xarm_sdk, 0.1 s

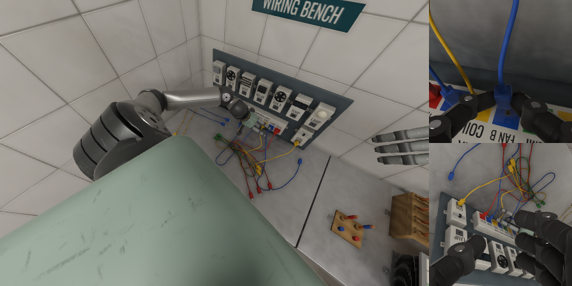R 504 -73 1298, 5 44 -89, -87 46 18, 27, tips 0 -23 145, 23 21 146, 0 21 146, -23 21 146. L 603 306 947, 58 -16 -80, -4 97 -22, 10, tips 0 18 145, 23 -77 145, 0 -10 146, -23 -78 145. Base. Camera 100 55 1571, 35 42 -84, 77 -64 0
right.set_servo_cartesian([503.7, -72.9, 1298.1, 168.5, 24.0, -122.8])
right.set_gripper_position(181)
right.move_thumb(0.0, -23.1, 144.8)
right.move_index(23.0, 21.5, 146.3)
right.move_middle(0.0, 21.5, 146.3)
right.move_ring(-23.0, 21.5, 146.3)
left.set_servo_cartesian([602.8, 306.4, 946.7, -164.6, 33.8, -168.8])
left.set_gripper_position(69)
left.move_thumb(0.0, 17.8, 144.6)
left.move_index(23.0, -77.2, 145.3)
left.move_middle(0.0, -10.2, 146.0)
left.move_ring(-23.0, -77.6, 145.0)
base.move(0.0, 0.0, 0.0)

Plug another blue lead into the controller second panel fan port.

right.set_servo_cartesian([503.2, -72.9, 1298.2, 168.4, 24.1, -122.8])
right.set_gripper_position(180)
right.move_thumb(0.0, -23.0, 144.4)
right.move_index(23.0, 21.6, 146.3)
right.move_middle(0.0, 21.6, 146.3)
right.move_ring(-23.0, 21.6, 146.3)
left.set_servo_cartesian([605.6, 306.8, 947.2, -164.6, 33.8, -168.8])
left.set_gripper_position(3)
left.move_thumb(0.0, 0.9, 138.0)
left.move_index(23.0, -76.9, 145.5)
left.move_middle(0.0, 13.9, 133.7)
left.move_ring(-23.0, -77.7, 144.9)
base.move(0.2, 0.0, 0.0)
